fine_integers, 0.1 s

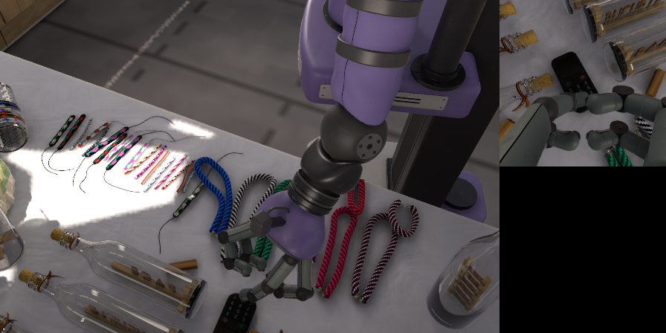R 205 562 43, 42 51 -75, 78 -63 0, 0, tips 0 0 147, 18 11 108, -18 11 108, -18 -11 108. Camera 167 821 647, 8 -61 -79, -99 -14 0
20505,56233,4258,-24216,-11566,-9175,0,6,12,14684,1842,1121,10810,-1842,1147,10782,-1842,-1148,10784

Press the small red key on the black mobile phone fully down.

20697,56504,3956,-24184,-11559,-9179,0,19,-52,14675,1842,1173,10852,-1842,1158,10775,-1842,-1159,10777
